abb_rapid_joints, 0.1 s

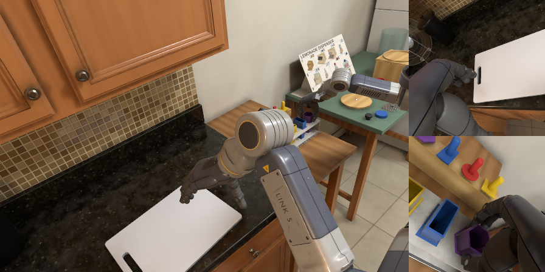R joints 104 59 -86 112 42 -72 31, 397 -462 83, 0 -2 -100, 89 -46 1, 39, tips 15 18 124, 24 71 125, 6 71 125, -10 42 56, -22 41 51. L joints 58 93 -51 99 75 -98 35, 496 274 336, 0 0 -100, -100 0 0, 96, tips 15 12 123, 21 -106 124, 4 -106 125, -13 -107 122, -28 -104 102. Torso joints 622. Base. Camera 291 616 795, 42 -69 -59, -90 -42 -15
T_ROB_R: MoveAbsJ [103.5,58.9,-85.9,111.8,42.0,-72.5,31.4], vmax, fine, tool0;
T_ROB_R: g_MoveTo 38.5;
T_ROB_R: Set_thumb [15.2,17.5,124.2];
T_ROB_R: Set_index [23.7,71.1,125.2];
T_ROB_R: Set_middle [6.4,70.9,125.2];
T_ROB_R: Set_ring [-10.4,41.9,56.1];
T_ROB_R: Set_little [-21.8,40.9,51.0];
T_ROB_L: MoveAbsJ [58.3,92.9,-51.5,98.7,75.1,-98.4,34.6], vmax, fine, tool0;
T_ROB_L: g_MoveTo 96.0;
T_ROB_L: Set_thumb [15.1,12.0,123.1];
T_ROB_L: Set_index [21.1,-105.7,124.2];
T_ROB_L: Set_middle [4.0,-106.2,125.3];
T_ROB_L: Set_ring [-12.5,-106.9,121.5];
T_ROB_L: Set_little [-28.1,-104.4,102.2];
Set_torso [621.6];
Set_base [0.0,0.0,0.0];

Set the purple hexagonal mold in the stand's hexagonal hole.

T_ROB_R: MoveAbsJ [103.5,59.2,-85.5,112.0,42.3,-72.8,31.5], vmax, fine, tool0;
T_ROB_R: g_MoveTo 50.0;
T_ROB_R: Set_thumb [15.2,10.5,124.2];
T_ROB_R: Set_index [23.7,80.1,125.2];
T_ROB_R: Set_middle [6.4,80.9,125.2];
T_ROB_R: Set_ring [-10.4,40.9,58.1];
T_ROB_R: Set_little [-21.8,39.9,53.0];
Set_base [0.1,0.0,0.0];
